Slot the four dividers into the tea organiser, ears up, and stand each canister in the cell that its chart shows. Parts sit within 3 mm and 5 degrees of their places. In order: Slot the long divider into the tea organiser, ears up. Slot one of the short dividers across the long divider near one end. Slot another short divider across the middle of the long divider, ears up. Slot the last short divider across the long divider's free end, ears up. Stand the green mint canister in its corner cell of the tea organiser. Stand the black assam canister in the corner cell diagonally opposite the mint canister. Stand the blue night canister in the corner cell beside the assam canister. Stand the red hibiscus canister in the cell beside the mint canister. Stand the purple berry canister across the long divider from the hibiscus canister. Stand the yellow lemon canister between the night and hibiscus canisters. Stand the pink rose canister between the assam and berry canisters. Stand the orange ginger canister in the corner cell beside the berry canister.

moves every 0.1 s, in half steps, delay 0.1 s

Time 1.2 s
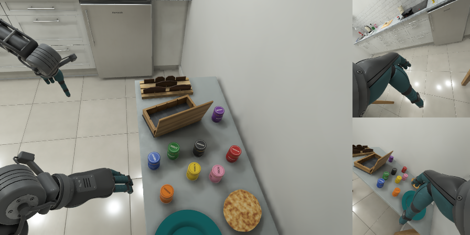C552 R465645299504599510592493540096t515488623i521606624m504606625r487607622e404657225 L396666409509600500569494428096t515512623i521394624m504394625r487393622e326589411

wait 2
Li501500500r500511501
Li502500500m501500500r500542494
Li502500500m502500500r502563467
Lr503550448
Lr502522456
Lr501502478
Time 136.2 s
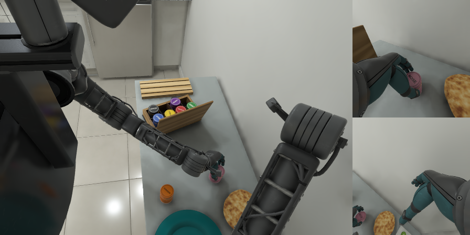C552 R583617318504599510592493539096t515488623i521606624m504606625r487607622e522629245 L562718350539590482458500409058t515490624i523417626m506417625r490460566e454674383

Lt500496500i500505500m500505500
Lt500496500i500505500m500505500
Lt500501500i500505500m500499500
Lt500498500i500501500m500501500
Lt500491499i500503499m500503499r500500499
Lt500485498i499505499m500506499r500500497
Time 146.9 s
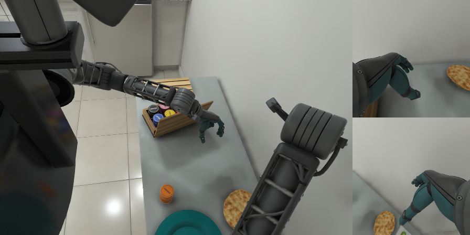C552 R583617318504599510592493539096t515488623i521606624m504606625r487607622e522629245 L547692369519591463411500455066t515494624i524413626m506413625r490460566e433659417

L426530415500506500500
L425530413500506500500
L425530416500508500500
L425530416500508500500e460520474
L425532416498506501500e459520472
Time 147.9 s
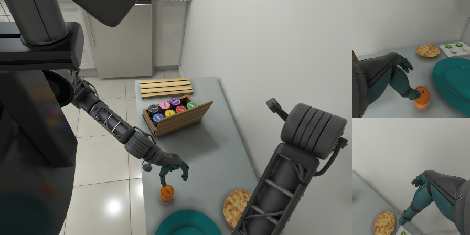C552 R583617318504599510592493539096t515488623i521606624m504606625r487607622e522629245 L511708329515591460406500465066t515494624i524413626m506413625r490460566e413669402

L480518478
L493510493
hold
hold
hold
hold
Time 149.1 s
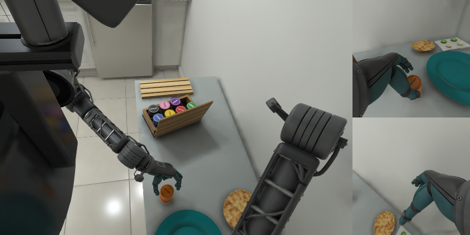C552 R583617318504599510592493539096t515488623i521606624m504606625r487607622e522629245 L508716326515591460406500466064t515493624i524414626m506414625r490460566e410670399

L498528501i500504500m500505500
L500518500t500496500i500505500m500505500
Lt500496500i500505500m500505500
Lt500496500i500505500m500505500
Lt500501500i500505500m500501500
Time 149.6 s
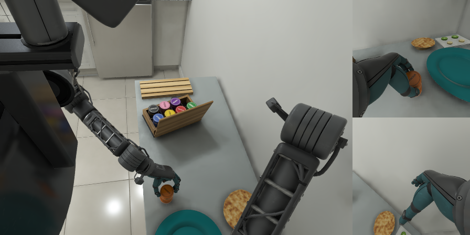C552 R583617318504599510592493539096t515488623i521606624m504606625r487607622e522629245 L508720326515591460406500466051t515487625i524422626m506421625r490460566e409670398

Li500506500m500499500
Lt500499500i500501500m500501500
Lt500491499i499502499m500504499r500500499
Lt501485499i499504499m500506499r500500497
Lt501484498i499506499m500507499
Li499507499r500500497
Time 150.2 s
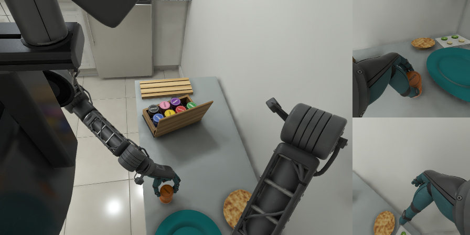C552 R583617318504599510592493539096t515488623i521606624m504606625r487607622e522629245 L508719326515591460406500466048t515486624i524423625m506422625r490460564e409670398

Lt501485498i499508499m500508498r500500497
L502492503500498500500
L508478509500496500500r500500497
L527464528500494500500e517494517
L552458554500490500500r500499497e532490529
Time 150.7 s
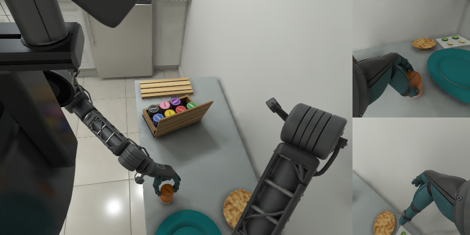C552 R583617318504599510592493539096t515488623i521606624m504606625r487607622e522629245 L508717327515591461407500464048t515486624i524424625m506423625r490460560e410670399

L571456578500490500500
L578460585500490500500
L577462587500490500500r500499499
L579464586500490500500
L579464589500490500500e548480535
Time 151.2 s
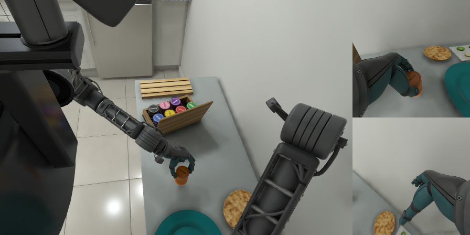C552 R583617318504599510592493539096t515488623i521606624m504606625r487607622e522629245 L526707346519590462410500456048t515486624i524424625m506423625r490458557e421666408

L577464587500492500500r500499499e547478533
L576466589502490499500e545478530
L576466589502490499500
L576468589500490500500
L575466591500490500500
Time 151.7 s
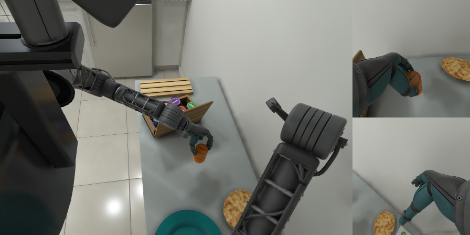C552 R583617318504599510592493539096t515488623i521606624m504606625r487607622e522629245 L545698368522591464414500449048t515486624i524424625m506423625r490457556e432661415

L573468591500490500500
L569468593500488500500
L568468594500486500500
L564468597502484499500
L559468600502482499500
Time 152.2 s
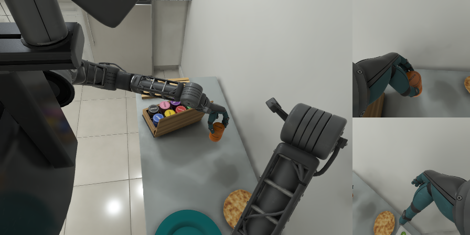C552 R583617318504599510592493539096t515488623i521606624m504606625r487607622e522629245 L563690391525591466419500441048t515486624i524424625m506423625r490457556e444657417

L550468604500480500500e538476510
L536470609500476500500e528474512
L520470613502470499500e516478513
L492474612502466499500e497482517
L466478609500464500500e474486523
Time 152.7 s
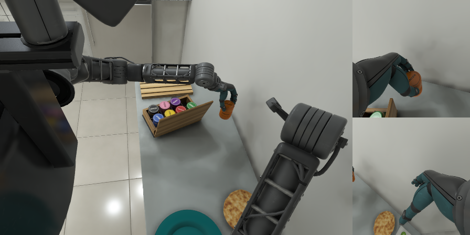C552 R583617318504599510592493539096t515488623i521606624m504606625r487607622e522629245 L573682419532590472433500425048t515486624i524424625m506423625r490457556e449651420

L438484601500464500500e452486529
L420490589500464500500e434486531
L406500575502466499500e420484531
L398510563502468499500
L392526548501470502500
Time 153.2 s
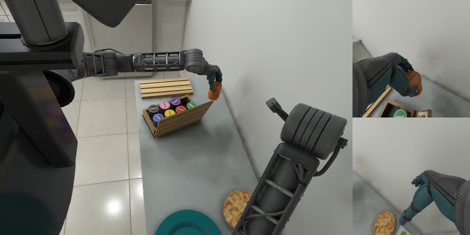C552 R583617318504599510592493539096t515488623i521606624m504606625r487607622e522629245 L556680441539590482459500409047t515486624i524424625m506423625r490457556e432647427

L393542535501470502500
L403554521500472500500
L418562511500476500500e435508487
L440556505500482500500
L467540501
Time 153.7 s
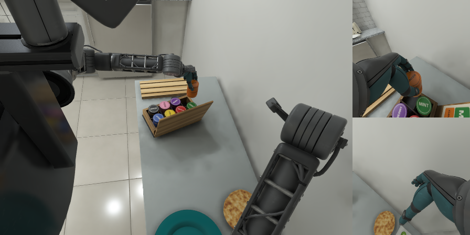C552 R583617318504599510592493539096t515488623i521606624m504606625r487607622e522629245 L532692448542590492481500402047t515486624i524424625m506423625r490457556e414648426

L487520499
L497508499
hold
hold
Lt500485498i500508499
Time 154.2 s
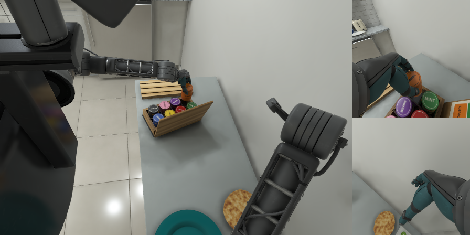C552 R583617318504599510592493539096t515488623i521606624m504606625r487607622e522629245 L529696448543590493483500401047t515486624i524424625m506423625r490457556e412649425

hold
hold
L501512502501500504500
L502524503502500506500
L504538502501500504500
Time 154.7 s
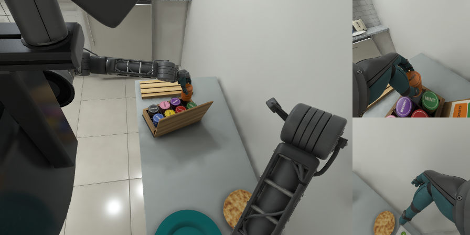C552 R583617318504599510592493539096t515488623i521606624m504606625r487607622e522629245 L529698449541591493483500401047t515486624i524424625m506423625r490457556e413650425

L503546501
L500556500
L500560500e505516487
L500558500
L498550501
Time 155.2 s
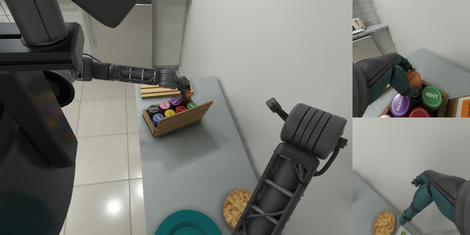C552 R583617318504599510592493539096t515488623i521606624m504606625r487607622e522629245 L530710449540592493483500401047t515486624i524424625m506423625r490457556e415654421

L500536500
L499522498
L500510500
hold
hold
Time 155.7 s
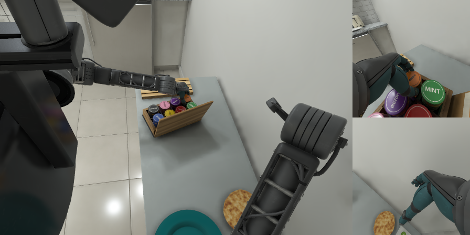C552 R583617318504599510592493539096t515488623i521606624m504606625r487607622e522629245 L530717449540591493483500401047t515486624i525424625m506423625r490457556e416656419

hold
Lt502485498
hold
hold
L500500500
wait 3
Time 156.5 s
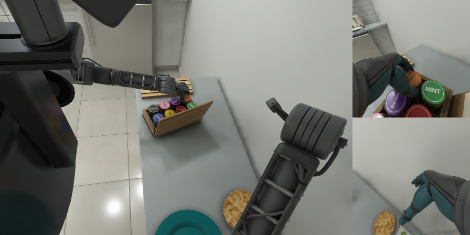C552 R583617318504599510592493539096t515488623i521606624m504606625r487607622e522629245 L530716449540591493483500401047t516486624i525424625m506423625r490457556e416656419

L500500500
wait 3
L500502500500498500500t501489499i499505499m500505499
L499504498t500497500i500501500m500502500
L499504498501498502500t500501500i500499500m500499500
Lt500503500i500497500m500497500
Lt500504500i500496500m500496500
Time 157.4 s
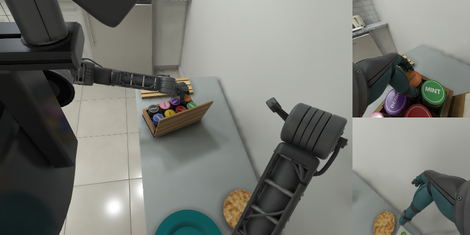C552 R583617318504599510592493539096t515488623i521606624m504606625r487607622e522629245 L529717449539592494484500401051t516488625i525422625m506421625r490457556e416656419

L500500500
L501484502t500501500i500496500m500498500r500501502
L500466500499498498500r500501505
L497442499499488498500t499499500i499498500m500499500r500503506
L493424497500476500500r500502506
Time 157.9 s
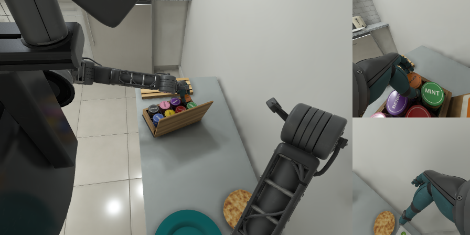C552 R583617318504599510592493539096t515488623i521606624m504606625r487607622e522629245 L529713449540591494485500401058t516490625i525417625m507418625r490458559e416656420

L492404496502466499500r500501505e511496505
L490394490501462497500e518498505
L488390486501460497500e527502503
L485392481500458500500r500500501e538506498
L486394476500458500500e548506499
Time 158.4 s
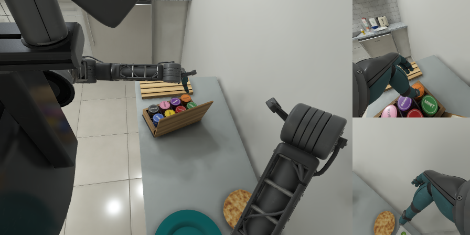C552 R583617318504599510592493539096t515488623i521606624m504606625r487607622e522629245 L526686447541591508519500402057t515490625i524417625m507418625r490460566e420656420

L487398470499460498500e555506496
L488416472500464500500e555506496
L493432473500470500500e549474522
L506450474501480497500e535414568
L506464484501488497500e518362597
